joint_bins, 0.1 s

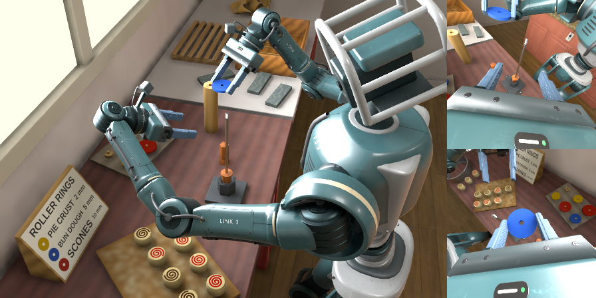R joints 53 41 -15 114 -92 98 -10, 456 -171 1181, 32 64 -70, 90 -44 1, 57. L joints 71 10 -42 56 116 -107 108, 485 -3 1146, -55 -72 -43, -79 61 1, 75. Torso joints 445. Base. Camera -38 861 1917, 33 -69 -65, -90 -43 0

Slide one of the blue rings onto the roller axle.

130 122 122 133 130 127 130 109 128 128 128 128 128 128 128 174 128 128 128 128
